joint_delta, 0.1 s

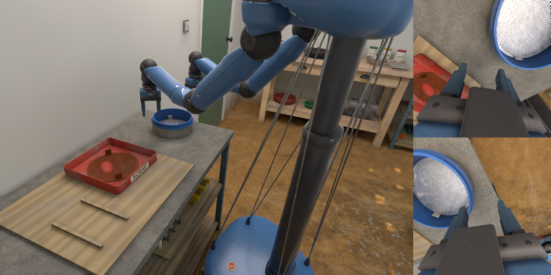R joints -5 29 85 1 -112 12, 599 -163 154, 3 2 -100, -11 -99 -2, 60. L joints -9 37 71 0 -108 -32, 633 124 153, 0 0 -100, -66 -75 0, 60. Torso joints 718. Base. Camera -243 945 703, 48 -72 -50, -81 -58 6

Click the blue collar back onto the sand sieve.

done
